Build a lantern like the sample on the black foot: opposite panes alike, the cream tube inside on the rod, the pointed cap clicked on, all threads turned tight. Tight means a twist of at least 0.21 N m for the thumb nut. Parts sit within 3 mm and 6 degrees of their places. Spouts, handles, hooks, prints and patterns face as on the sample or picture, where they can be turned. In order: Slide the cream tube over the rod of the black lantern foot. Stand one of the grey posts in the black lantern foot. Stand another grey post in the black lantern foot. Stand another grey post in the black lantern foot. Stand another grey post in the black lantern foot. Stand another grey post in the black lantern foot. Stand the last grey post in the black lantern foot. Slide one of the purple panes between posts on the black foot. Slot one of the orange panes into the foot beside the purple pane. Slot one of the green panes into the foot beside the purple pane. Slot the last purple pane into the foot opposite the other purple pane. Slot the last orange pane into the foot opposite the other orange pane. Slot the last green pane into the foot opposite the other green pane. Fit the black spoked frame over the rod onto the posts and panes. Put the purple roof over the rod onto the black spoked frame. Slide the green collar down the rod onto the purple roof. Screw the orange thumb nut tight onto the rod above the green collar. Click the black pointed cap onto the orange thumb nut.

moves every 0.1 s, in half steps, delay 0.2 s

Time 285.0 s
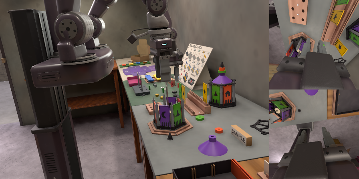C515 R524543442500600500515500401052e486428448 L548572547501600499599499511027e516453549

L542500599
L538512595
L536526589
L523556563
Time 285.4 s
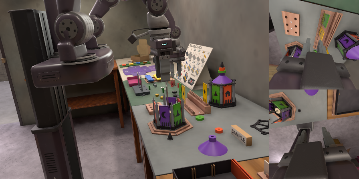C515 R524543442500600500515500401052e486428448 L556572568500600499599500512027e519458562

L511582530
L502584509
L500564500
L499538498
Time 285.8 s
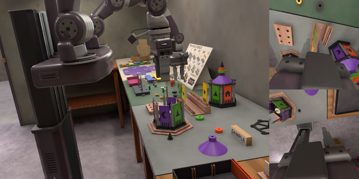C515 R524543443500600500515500401052e486428448 L561585579500600500599500512027e524472568

hold
L497500500
hold
hold
